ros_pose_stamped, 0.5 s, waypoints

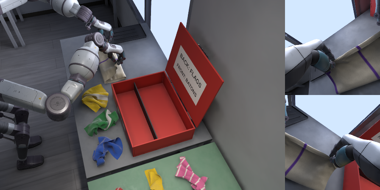R 853 -67 128, 1 0 -100, 100 1 1, 0, tips 22 54 151, 30 70 154, 6 67 153. L 844 182 116, 0 1 -100, -100 0 0, 0, tips 22 -53 151, 30 -71 154, 6 -67 152. Base. Camera 635 -1239 1254, 20 59 -78, 95 -32 0
right_pose: {position: {x: 0.8526, y: -0.0665, z: 0.1279}, orientation: {x: 0.703, y: 0.711, z: 0.003, w: 0.002}}
right_gripper: {position: 0.0000}
right_thumb: {thumb_x: 0.0216, thumb_y: 0.0537, thumb_z: 0.1506}
right_index: {index_x: 0.0296, index_y: 0.0701, index_z: 0.1542}
right_middle: {middle_x: 0.0061, middle_y: 0.0669, middle_z: 0.1526}
left_pose: {position: {x: 0.8438, y: 0.1824, z: 0.1161}, orientation: {x: -0.707, y: 0.707, z: 0.002, w: 0.005}}
left_gripper: {position: 0.0000}
left_thumb: {thumb_x: 0.0218, thumb_y: -0.0534, thumb_z: 0.1509}
left_index: {index_x: 0.0301, index_y: -0.0709, index_z: 0.1540}
left_middle: {middle_x: 0.0057, middle_y: -0.0667, middle_z: 0.1518}
base: {forward: 0.0000, left: 0.0000, turn_left: 0.000}

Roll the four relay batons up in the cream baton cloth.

right_pose: {position: {x: 0.8823, y: -0.0669, z: 0.0935}, orientation: {x: 0.700, y: 0.714, z: 0.007, w: 0.004}}
right_thumb: {thumb_x: 0.0247, thumb_y: 0.0750, thumb_z: 0.1411}
right_index: {index_x: 0.0290, index_y: 0.0512, index_z: 0.1461}
right_middle: {middle_x: 0.0066, middle_y: 0.0618, middle_z: 0.1503}
left_pose: {position: {x: 0.8710, y: 0.1820, z: 0.0861}, orientation: {x: -0.706, y: 0.708, z: 0.001, w: 0.005}}
left_thumb: {thumb_x: 0.0252, thumb_y: -0.0750, thumb_z: 0.1415}
left_index: {index_x: 0.0291, index_y: -0.0519, index_z: 0.1460}
left_middle: {middle_x: 0.0061, middle_y: -0.0620, middle_z: 0.1498}
